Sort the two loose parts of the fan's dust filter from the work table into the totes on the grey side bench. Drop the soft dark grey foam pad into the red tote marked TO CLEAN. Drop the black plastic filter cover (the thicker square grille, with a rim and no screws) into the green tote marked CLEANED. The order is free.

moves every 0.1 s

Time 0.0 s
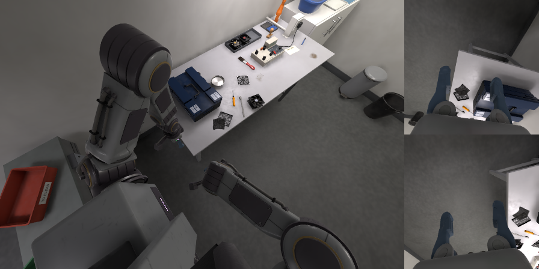C569 R511656259500600500440500580072e544567226 L468656304500600500440500580072e474541297

hold
B500505494
B500517479
B500530462
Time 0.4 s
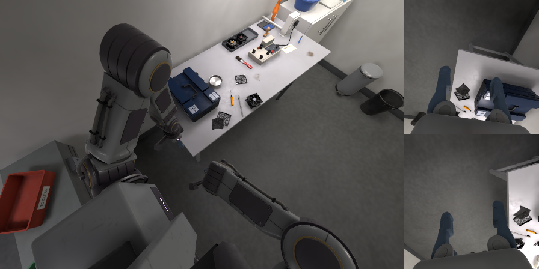C569 R511656259500600500440500580072e544567226 L468657304500600500440500580072e473541296

B500537453
B499534457
B498522473
hold
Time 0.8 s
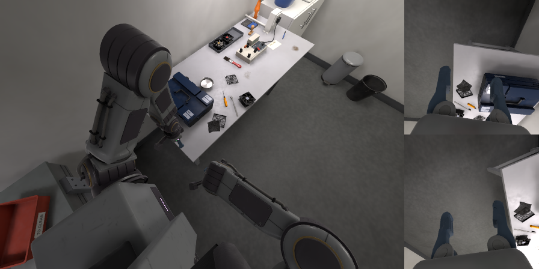C569 R510656259500600500440500580072e544567225 L468656305500600500440500580072e474541297

hold
hold
hold
hold
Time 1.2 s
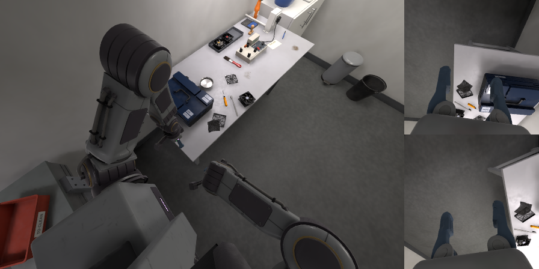C569 R511656259500600500440500580072e544567226 L468656304500600500440500580072e474541298

hold
R509498497500496500464 L510504509500496500484
R520496494500491500500 L522508518500492500500
R533494490500485500500 L536513529500488500500
R541492488500480500500 L545517536500484500500
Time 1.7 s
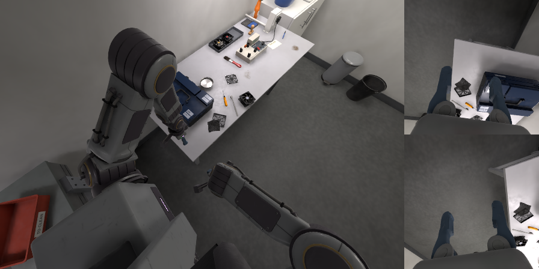C569 R516655257500600500433500574066e547565223 L474659309500600500434500575064e476544298

R545491487500478500500 L549519541500482500500
R548491486500477500500 L552519543500481500500
R548491485500477500500 L553519544501481499500
R549491485499477500500 L553519544501481499500
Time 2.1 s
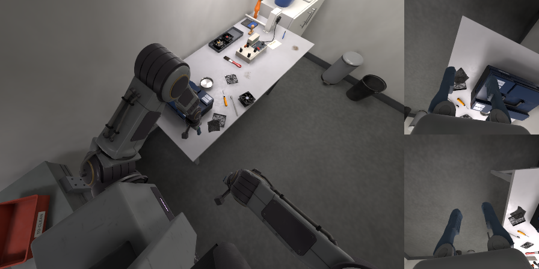C569 R529652253500600501418500557037e554560213 L489664321499600499421500562056e481553303

R548491485499477500500 L552520544501481499500
R548491486499477500500 L552520544501481499500
R547491486500477500500e512492474 L551519543501482500500
R545492486500478499500e510494476 L550519542501482500500
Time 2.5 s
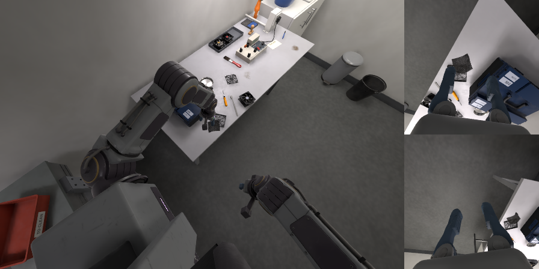C569 R547649247499600500405499530036e559557203 L509672337500600500409500541056e484567308

R539493489500481499500 L542516536501485499500
R530495491500486499500 L533513528501488499500
R518496495500491500500 L519507517
hold
